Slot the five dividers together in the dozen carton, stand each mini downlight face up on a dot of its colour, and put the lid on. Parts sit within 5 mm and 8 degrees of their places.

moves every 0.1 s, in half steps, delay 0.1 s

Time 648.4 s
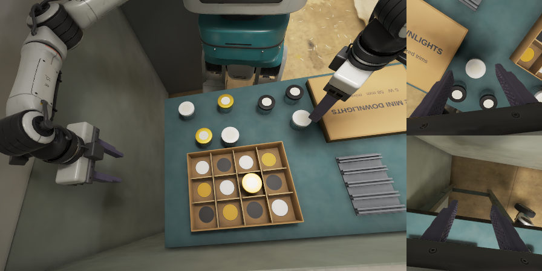C566 R416625279500600500491500600063e398566352 L560622315501600500429501429080e631547335

L480574518e481514470
L488556512
L494538506
L498520502
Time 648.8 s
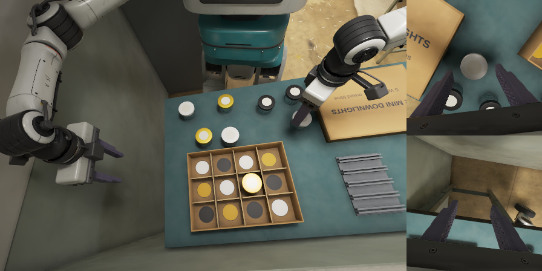C566 R416625279500600500491500600063e398566352 L555638320501600500429501429080e626549328

L500506500498498502500
hold
L500498500500500500500
hold
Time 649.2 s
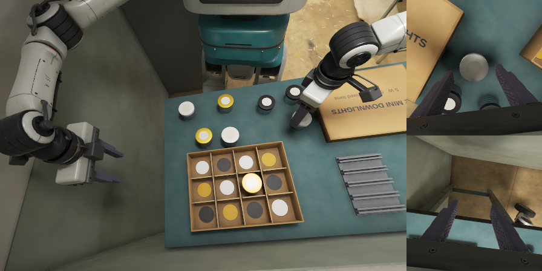C566 R416625279500600500491500600063e398566351 L555641320500600499430499429080e626551328

hold
L504486494
L510468490
L516446484
